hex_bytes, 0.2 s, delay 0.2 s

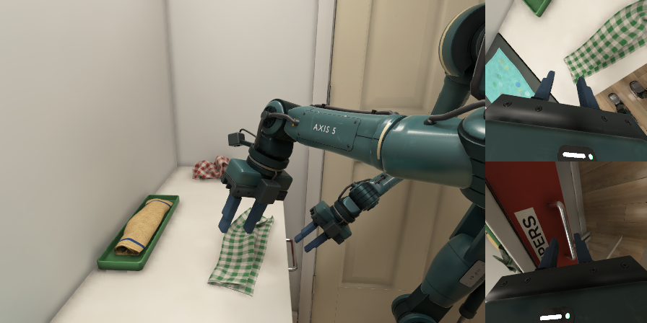R 168 506 787, -70 71 7, 71 70 -7, 30. L -11 299 524, -37 93 3, 82 31 48, 44. Base. Camera 1208, 0 32 95, 100 0 0

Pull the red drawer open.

7FB80982E800800800B968008008008008008009A6800800800
